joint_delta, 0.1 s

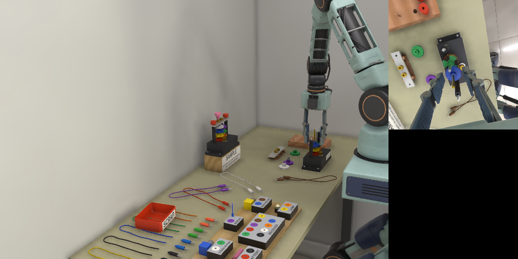R joints 25 31 -29 116 24 39 21, 314 -324 771, 0 0 -100, -100 1 0, 46. Torso joints 236. Base. Camera -141 1310 1358, 49 -82 -31, -86 -50 -5

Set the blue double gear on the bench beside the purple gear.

R504506506503507489495500
